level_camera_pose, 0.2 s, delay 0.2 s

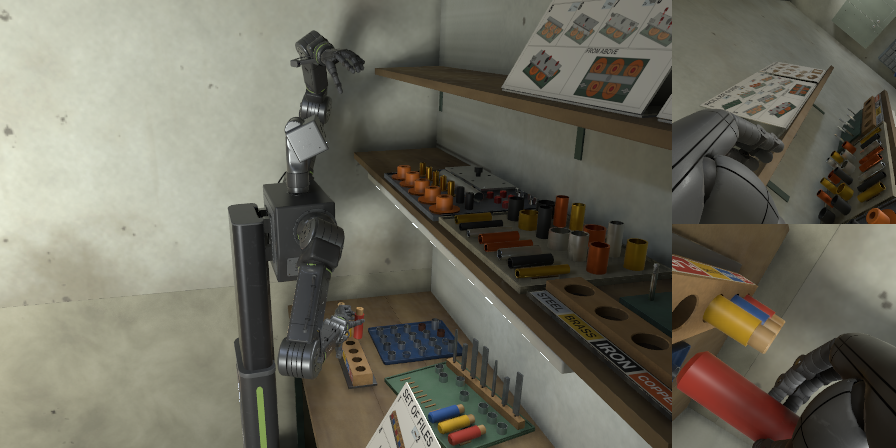R 50 869 1630, 78 22 58, -60 0 80, 25, tips 13 20 104, 20 57 106, 5 57 105, -9 36 47, -19 35 43. L 27 115 1534, 42 80 -44, -37 59 72, 81, tips 13 10 103, 18 -89 104, 3 -90 105, -11 -90 102, -24 -88 86. Base. Camera 1816, -1 32 95, 100 2 0
R513717657578522558440500580025t500500500i500500500m500500500r500500500l500500500 L507529634542580456463559572081t500500500i500500500m500500500r500500500l500500500 B500500500

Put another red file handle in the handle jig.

R506722661579511560439501580010t502518495i498489497m500491497r500499501
